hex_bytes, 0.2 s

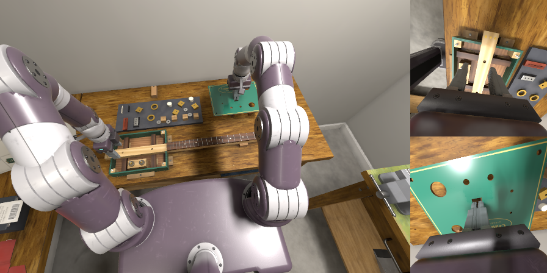R 146 675 583, 0 100 0, -99 0 -14, 3. L -367 673 299, 1 100 -2, -13 2 99, 47. Base. Camera 782, 0 88 47, 100 0 0

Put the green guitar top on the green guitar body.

81283B7E98147F9800D4683B7EF80D7FA7F48008077489BB800
